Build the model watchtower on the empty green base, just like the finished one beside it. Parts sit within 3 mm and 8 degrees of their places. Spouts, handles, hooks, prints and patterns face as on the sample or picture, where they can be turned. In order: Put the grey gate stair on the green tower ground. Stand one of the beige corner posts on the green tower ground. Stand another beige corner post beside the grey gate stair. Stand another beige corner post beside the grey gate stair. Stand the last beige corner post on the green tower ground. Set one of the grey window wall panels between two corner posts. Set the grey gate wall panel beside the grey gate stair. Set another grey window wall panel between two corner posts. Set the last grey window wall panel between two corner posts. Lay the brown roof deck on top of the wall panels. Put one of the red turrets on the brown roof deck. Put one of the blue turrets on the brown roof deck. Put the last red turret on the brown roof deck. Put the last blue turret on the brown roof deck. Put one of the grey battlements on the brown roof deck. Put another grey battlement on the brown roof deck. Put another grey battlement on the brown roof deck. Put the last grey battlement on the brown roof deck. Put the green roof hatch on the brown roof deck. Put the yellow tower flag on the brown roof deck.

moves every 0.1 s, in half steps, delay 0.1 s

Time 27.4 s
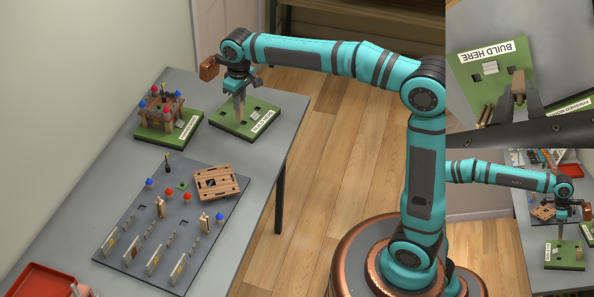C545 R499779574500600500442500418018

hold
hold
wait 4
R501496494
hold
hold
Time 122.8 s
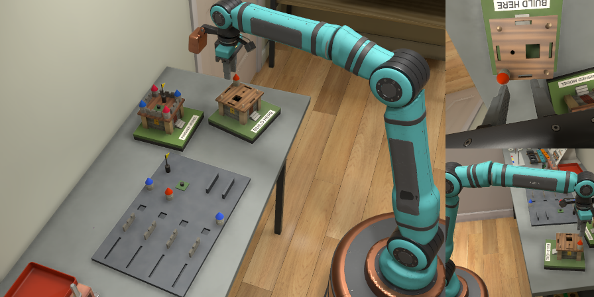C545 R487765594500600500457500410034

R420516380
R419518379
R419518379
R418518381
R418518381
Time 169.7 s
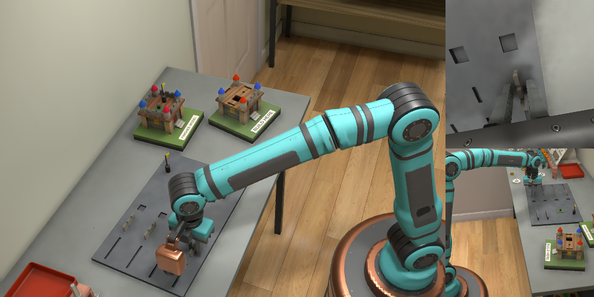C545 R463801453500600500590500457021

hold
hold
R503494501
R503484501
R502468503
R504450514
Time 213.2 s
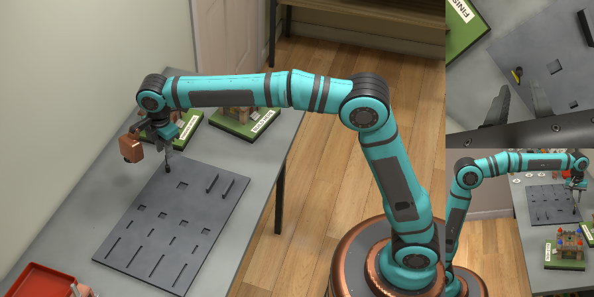C545 R439781525500600500572500431031

R502516499500498500500
R502538499500496500500
R502568499
R500586500
R503584501
R503568501
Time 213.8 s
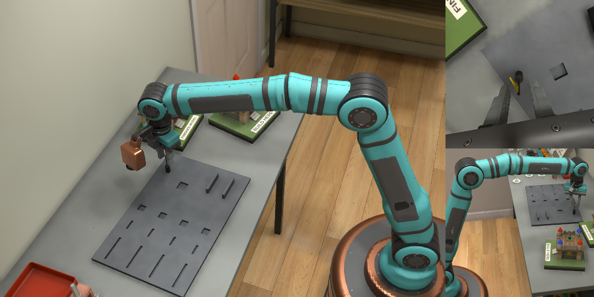C545 R439793525500600500573500432031

R503538501
R502516499
hold
R502498499500500500469
hold
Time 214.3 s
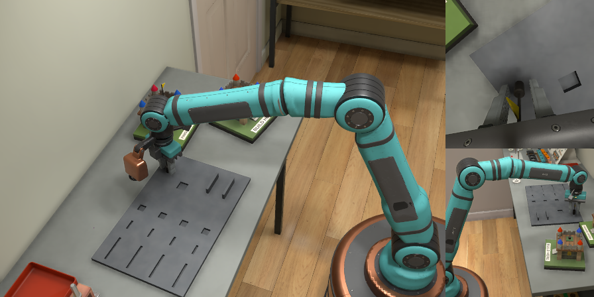C545 R439800526500600500573500432031

hold
hold
hold
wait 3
R502494499
R502484499
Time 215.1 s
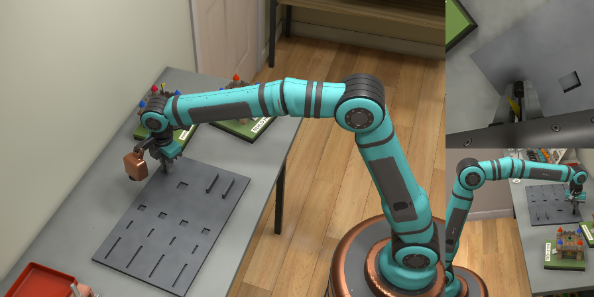C545 R439800526500600500573500432014

R503470501
R511452510
R521438522
R543430544500502500500
R561428565500504500500
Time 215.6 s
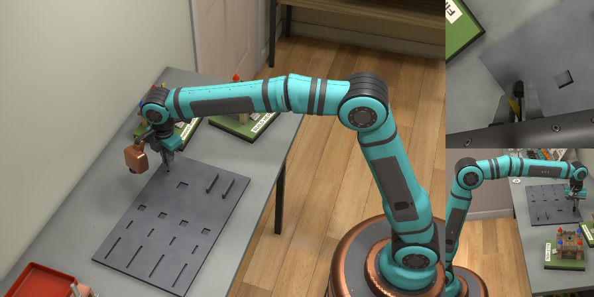C545 R442791529500600500573500432014

R574430581500506500500
R582434590500508500500
R583440592500508500500
R585440590502508499500
R583440592502508499500
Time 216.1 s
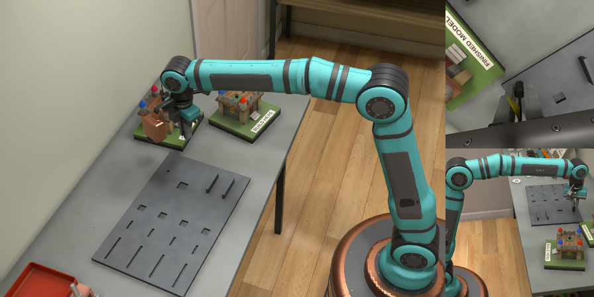C545 R456779545499600499570500429014

R585440590502508499500
R583442592502508499500
R585442590500506500500
R586444592500506500500
R587448594500508500500
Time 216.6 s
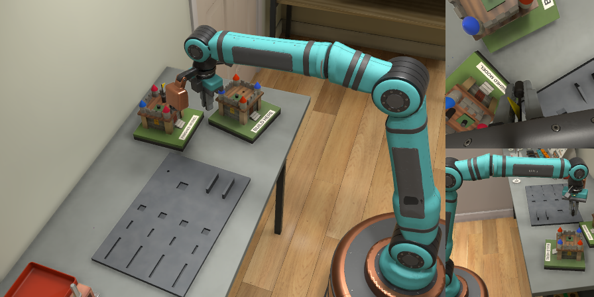C545 R473767564500600499566500425014

R588456596502508499500
R588468596502508499500
R588486596502508499500
R589506593
R573540576502506499500
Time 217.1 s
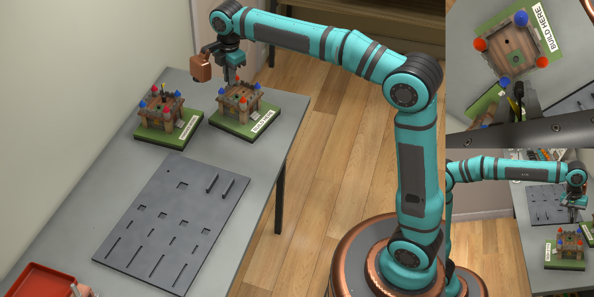C545 R493761587499600499562500421014

R556568557
R531572533
R516560514
R507534503
hold
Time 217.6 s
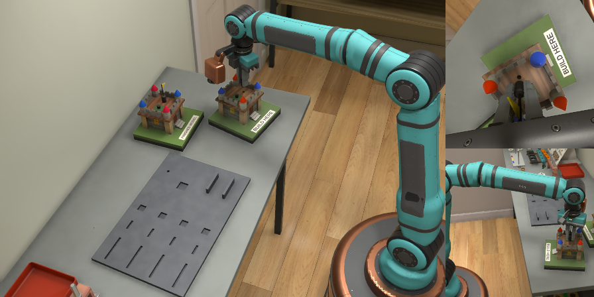C545 R501773595500600500560500420014

hold
R501498497
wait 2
R502506499499498498500
R500514500501498497500
R500520500
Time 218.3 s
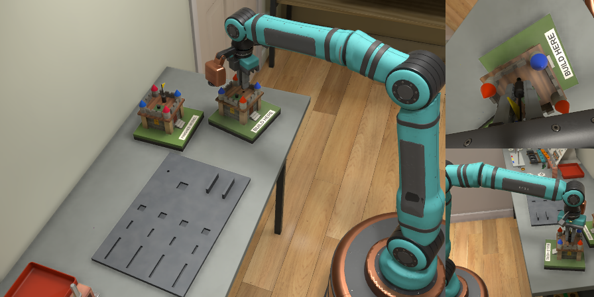C545 R501775595501600500561499421014

R499518498
R501518497
R503520498
hold
R502508499
